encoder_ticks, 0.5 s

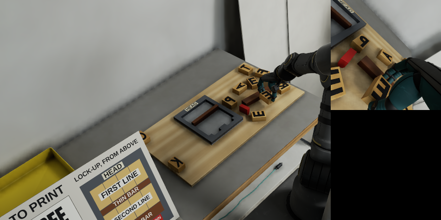R joints 70 23 29 109 25 23 -56, 439 -276 68, -1 0 -100, 98 -17 -1, 45, tips 13 8 105, 18 66 105, 3 66 105. Torso joints 522. Base. Camera -239 719 1082, 59 -45 -67, -67 -74 -9
2844,2308,2380,3285,2329,2305,1409,45,13,8,105,18,66,105,3,66,105,522,0,0,2048

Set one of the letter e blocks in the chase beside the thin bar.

2479,2300,2251,3232,2137,2323,1764,30,14,23,104,18,56,104,4,61,104,522,0,0,2048
